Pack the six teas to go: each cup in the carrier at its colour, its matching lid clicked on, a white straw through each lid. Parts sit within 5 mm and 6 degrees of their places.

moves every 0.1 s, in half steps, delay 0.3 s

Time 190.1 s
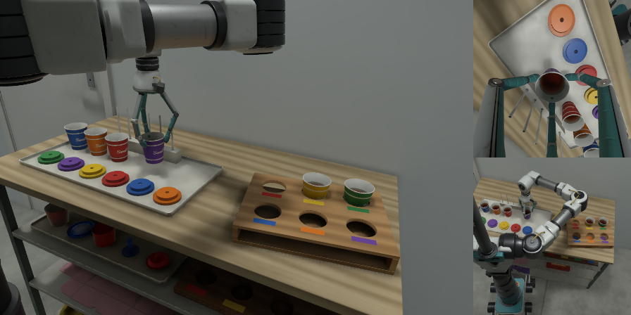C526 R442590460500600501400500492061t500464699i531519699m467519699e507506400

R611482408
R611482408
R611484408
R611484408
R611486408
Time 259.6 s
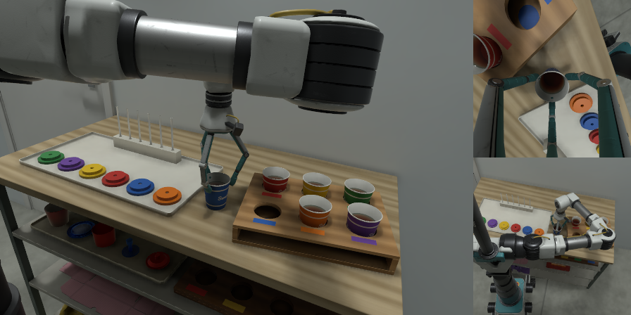C526 R489601421500600500400500492063t500463699i532519700m467519700e523513341

R569420447
R592442427
R603460419
R608474419e472492397
R601484422e471502408
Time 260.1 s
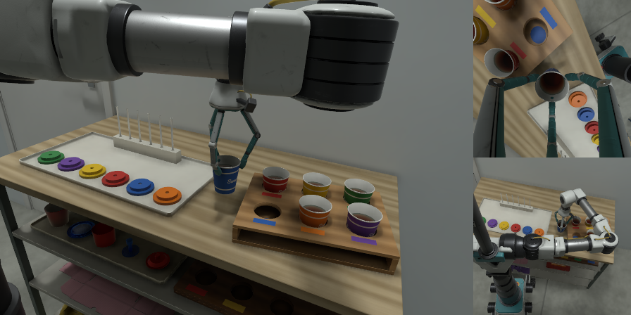C526 R497585416500600500400500492061t500463699i532519700m468519700e522510333

R584500437e475504431
R559514453
R533520472
R514516488
R503508494
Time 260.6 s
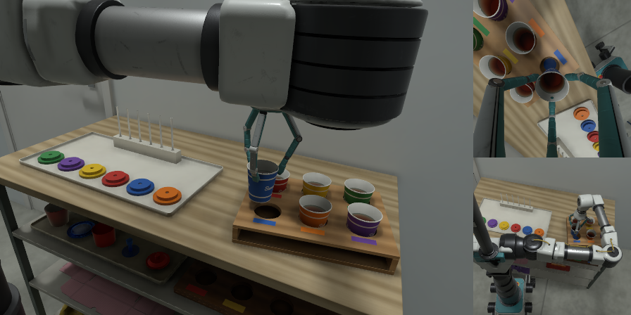C526 R516582403499600500400499492061t500463699i531518700m468518699e517507313

R498502497
hold
hold
hold
R497510499
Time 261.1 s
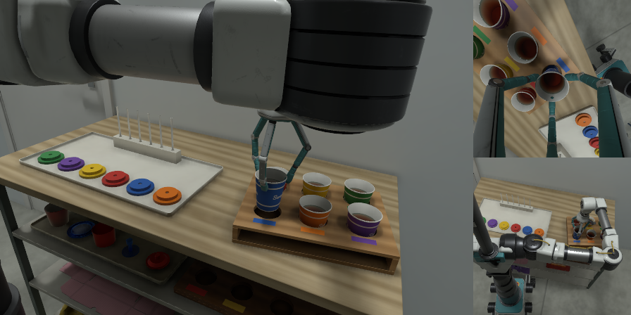C526 R520585399500600500400500492061t500463699i531518700m468518699e516507310

R498524501
R498544501
R497556499m508494498
R497556499
R497548499
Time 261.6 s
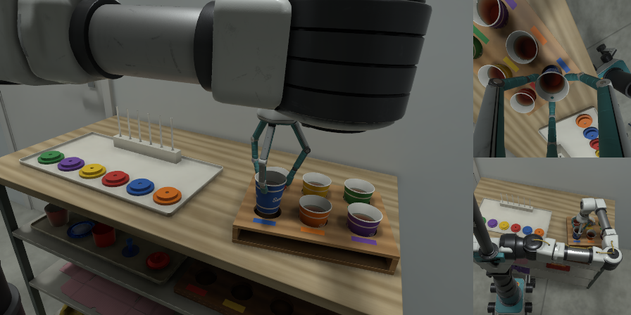C526 R520588400500600500400500492060t500463699i531518700m468518699e516507311

R497534499
R497522499
hold
hold
hold
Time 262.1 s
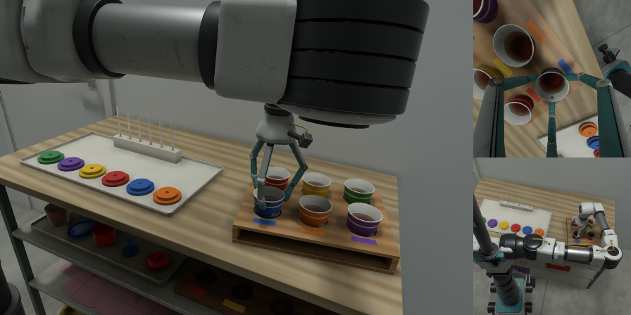C526 R520598400500600500400500492060t500463699i531518700m468518699e516507312

Rt500505499i494496499m505496499
Rt500502500i498499500m502499500
Rt500499500i501500500m499500500
R497498499t500499500i501501500m499501500
Rt500498500i502501500m498501500
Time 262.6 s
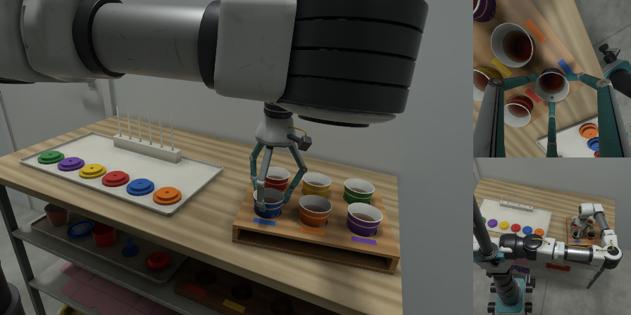C526 R520599400500600500400500492060t500463699i531518699m468518699e516507312

Rt500497500i502501500m498501500
Rt500494500i505503500m496503500
Rt500489500i510505500m491505500
Rt500486500i513508500m487508500
Rt500488500i512506500
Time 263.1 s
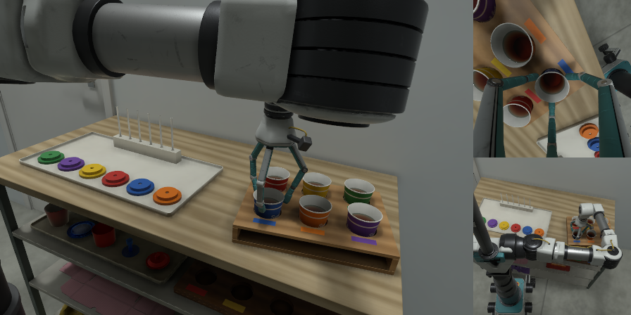C526 R520599400500600500400500492066t500460699i533520700m465519699e516507312

Ri507504500
Rm498502500
R497492499t500504500i497498500m503498500
R496474497t500510500i491495500m509495500
R496450497t500512500i490494500m510494500
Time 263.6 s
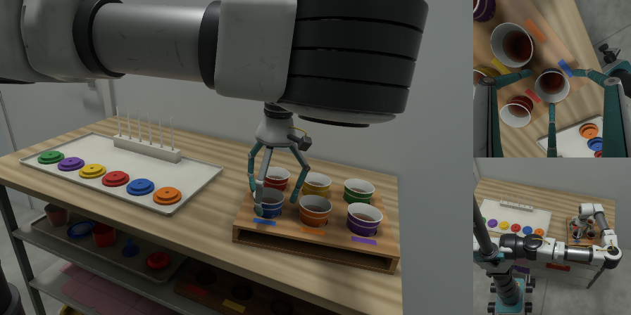C526 R520599400500600500400500492099t500444699i548528700m452528699e516507312

R496416497t500512500i490494500m510494500e495502487
R496388500t500512500i490494500m510494500e495502487
R494368501t500503500i496498500m504498500e498506497
R486360503t500503499i496498499m504498499
R473360509500498500500t500502500i497499500m502499500
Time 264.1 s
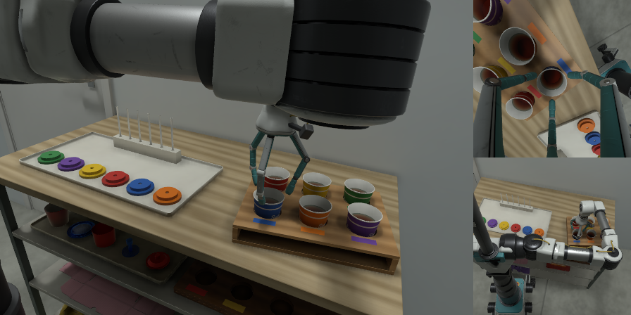C526 R520590400500600500400500492072t500458699i537521700m463521699e516507311

R454376517500496500500t500504500i496498500m504498500
R424428529499494498500t500501500i498499500m501499500
R399482541499492498500t500503500i496498500m504498500
R382524551498492501500t500500501i501500500m499500500
R374544553498490501500i501500500
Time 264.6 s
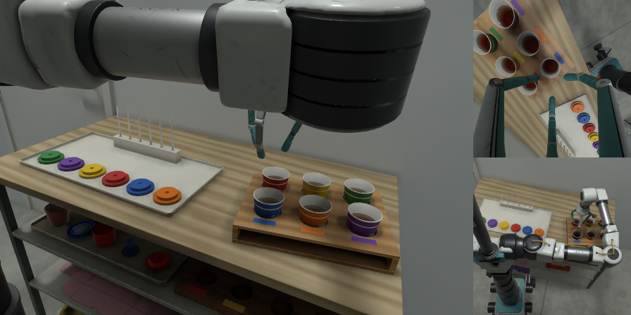C526 R516565402500600501400500491058t500465699i530518700m470518699e517507313

R372550554499490503500t500499500
R371552552500490500500
R370552555501490502500
R369552553501488502500
R370552555501488502500e506516621
